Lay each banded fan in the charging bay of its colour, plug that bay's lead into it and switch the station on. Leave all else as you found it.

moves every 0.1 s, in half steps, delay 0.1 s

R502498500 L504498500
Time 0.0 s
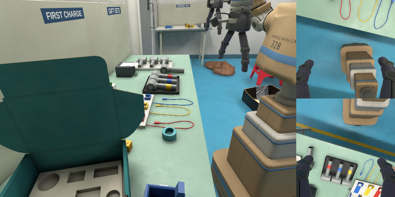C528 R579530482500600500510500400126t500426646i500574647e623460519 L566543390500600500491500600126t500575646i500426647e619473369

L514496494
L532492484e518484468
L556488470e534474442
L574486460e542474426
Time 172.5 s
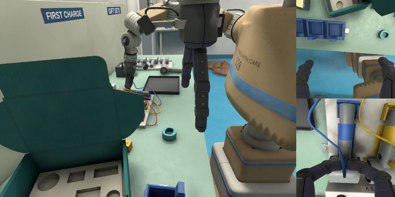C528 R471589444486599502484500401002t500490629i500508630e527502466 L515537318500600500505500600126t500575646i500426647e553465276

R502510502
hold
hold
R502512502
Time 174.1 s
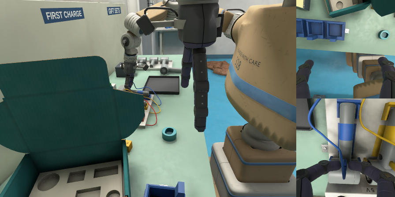C528 R471590445486599502484500401017t500481629i500515630e527501466 L515537318500600500505500600126t500575646i500426647e553465276

R504470499i500519508
R504452499t500494505i500508506
R504436499
R510418499
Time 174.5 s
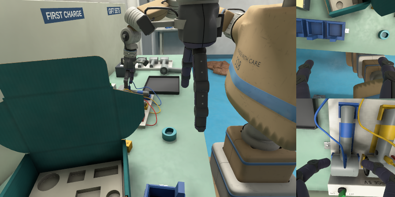C528 R471581445486599502484500401059t500463637i500538639e529496466 L515537318500600500505500600126t500575646i500426647e553465276

R518408496
R527406494
R536408495t500498501e529446492
R542424494e533446493
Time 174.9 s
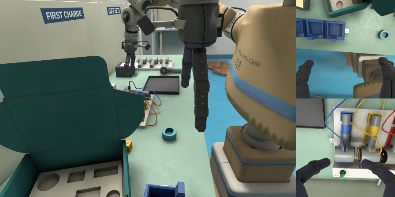C528 R476561444486599502484500401059t500462637i500538639e535485466 L515537318500600500505500600126t500575646i500426647e553465276

R540442494t500499501e529456494
R524468497
R510488501
hold
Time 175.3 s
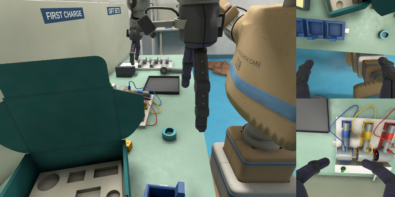C528 R481554443486599502484500401060t500461638i500538639e540479466 L515537318500600500505500600126t500575646i500426647e553465276

hold
hold
hold
hold
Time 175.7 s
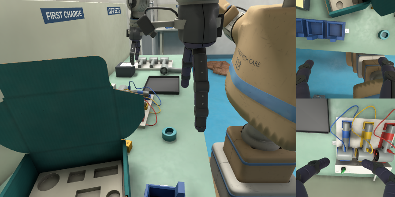C528 R481554443486599502484500401060t500461638i500538639e540479466 L515537318500600500505500600126t500575646i500426647e553465276

hold
hold
hold
hold
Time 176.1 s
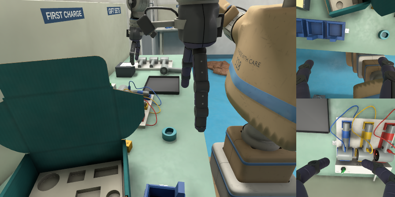C528 R481554443486599502484500401060t500461638i500538639e540479466 L515537318500600500505500600126t500575646i500426647e553465276

hold
hold
R502498500
hold
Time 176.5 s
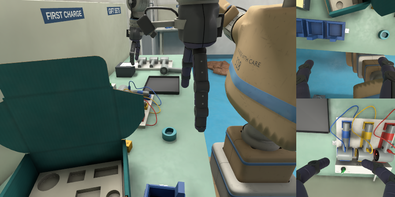C528 R481554443486599502484500401060t500461638i500538639e540479466 L515537318500600500505500600126t500575646i500426647e553465276

hold
hold
hold
hold
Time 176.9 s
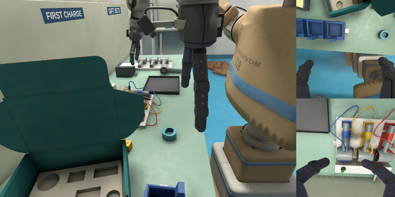C528 R481554443486599502484500401060t500461638i500538639e539479466 L515537318500600500505500600126t500575646i500426647e553465276

done
